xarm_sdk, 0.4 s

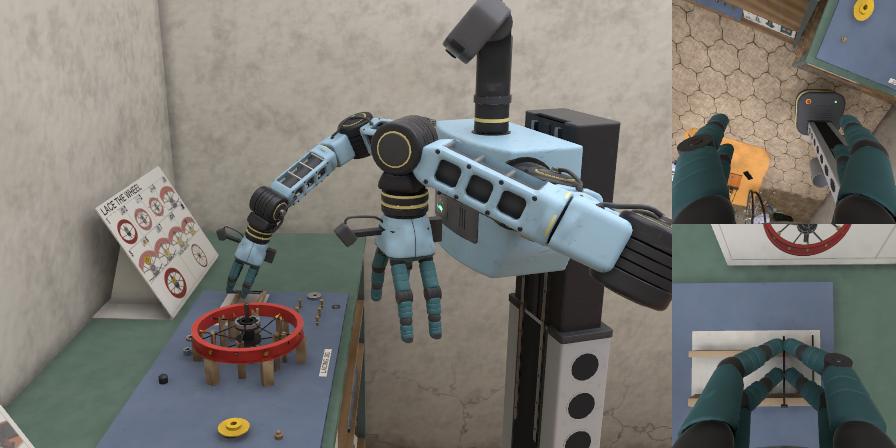R 485 -398 47, 36 -12 -93, -32 -95 0, 0, tips 19 -7 131, 19 7 131, -19 8 131, -19 -8 131. L 331 340 294, 0 0 -100, 0 -100 0, 112, tips 19 66 131, 19 -66 131, -19 -66 131, -19 66 131. Base. Camera 616 1159 683, -22 -93 -30, -97 24 -2
right.set_servo_cartesian([484.7, -397.8, 47.5, -180.0, -22.2, -18.9])
right.set_gripper_position(0)
right.move_thumb(18.6, -6.9, 130.5)
right.move_index(18.6, 7.0, 130.6)
right.move_middle(-18.6, 7.9, 130.7)
right.move_ring(-18.6, -7.9, 130.8)
left.set_servo_cartesian([331.2, 339.9, 293.5, -179.9, 0.1, 0.0])
left.set_gripper_position(850)
left.move_thumb(18.6, 66.1, 131.0)
left.move_index(18.6, -66.1, 131.0)
left.move_middle(-18.6, -66.1, 131.0)
left.move_ring(-18.6, 66.1, 131.0)
base.move(0.0, 0.0, 0.0)

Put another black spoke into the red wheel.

right.set_servo_cartesian([484.5, -397.1, 68.9, -179.8, -22.0, -19.4])
right.move_thumb(18.6, -6.0, 130.1)
right.move_index(18.6, 4.5, 129.5)
right.move_middle(-18.6, 5.0, 129.4)
right.move_ring(-18.6, -5.5, 130.2)
left.set_servo_cartesian([331.3, 339.9, 293.5, -179.9, 0.1, 0.0])
